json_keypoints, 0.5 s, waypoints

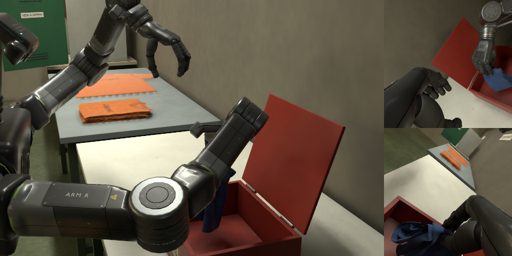R 543 -5 192, -2 25 -97, -9 96 25, 3, tips 15 33 125, 20 52 126, 4 51 126, -13 48 122, -27 49 109. L 468 170 400, 9 -5 -99, -88 47 -10, 52, tips 15 -13 124, 21 -80 125, 4 -81 125, -13 -80 122, -28 -83 109. Base. Camera 256 -1005 620, 22 93 -30, 97 -23 -1
{"right": {"points": [546.4, -34.1, 308.0, 544.5, -15.8, 188.9, 542.3, 6.7, 194.7], "thumb": [14.7, 33.2, 125.2], "index": [20.4, 51.9, 126.1], "middle": [4.0, 51.2, 126.2], "ring": [-12.9, 47.6, 121.5], "little": [-27.4, 49.0, 109.3]}, "left": {"points": [457.6, 176.2, 519.0, 436.6, 187.2, 396.0, 500.0, 153.1, 403.4], "thumb": [14.9, -13.0, 124.2], "index": [21.2, -80.3, 125.4], "middle": [4.0, -80.5, 125.2], "ring": [-13.0, -80.3, 121.9], "little": [-27.5, -83.1, 109.1]}, "base": [0.0, 0.0, 0.000]}

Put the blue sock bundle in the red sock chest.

{"right": {"points": [551.0, -80.2, 184.5, 548.4, -54.3, 66.9, 546.6, -35.3, 72.9], "thumb": [17.0, 55.8, 117.3], "index": [19.7, 39.0, 121.2], "middle": [4.0, 44.3, 122.5], "ring": [-12.7, 46.8, 121.2], "little": [-27.2, 49.2, 109.2]}, "left": {"points": [457.3, 176.1, 519.1, 436.4, 187.2, 396.0, 499.7, 153.1, 403.4], "thumb": [15.0, -13.1, 124.2], "index": [21.2, -80.5, 125.4], "ring": [-13.0, -80.5, 121.9], "little": [-27.7, -82.5, 109.1]}, "base": [0.0, -0.1, 0.000]}
